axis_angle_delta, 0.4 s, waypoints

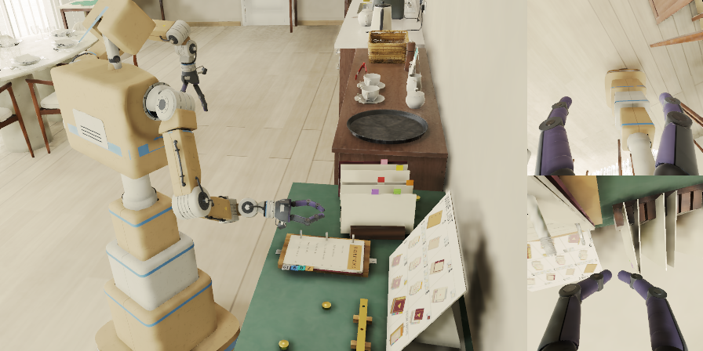R 286 -622 119, 60 -80 -7, 78 57 24, 8, tips 0 -13 146, 0 12 146. L 394 111 304, 0 0 -100, 0 -100 0, 126, tips 0 75 146, 0 -74 147. Base. Camera -790 -1430 1007, 63 61 -48, 68 -73 -6

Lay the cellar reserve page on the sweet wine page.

right position: 5.3 -0.3 -1.2; rotation: -0.49 0.87 0.06 14.2; gripper: 0.7; index: 0.0 0.0 0.0
left position: 0.0 0.0 0.0
base: 0.0 0.0 0.0
